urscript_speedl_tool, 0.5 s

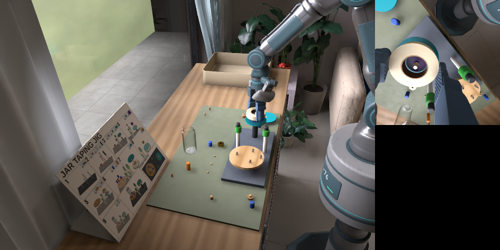R 238 707 1048, 2 99 -12, 21 -13 -97, 78. Base. Camera 856, -4 57 82, 100 8 0

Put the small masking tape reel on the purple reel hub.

speedl(in_tool([0.000, -0.002, 0.016, 0.00, 0.00, 0.00]), a=5)
rq_move(66)
set_base([0.000, 0.000, 0.000])
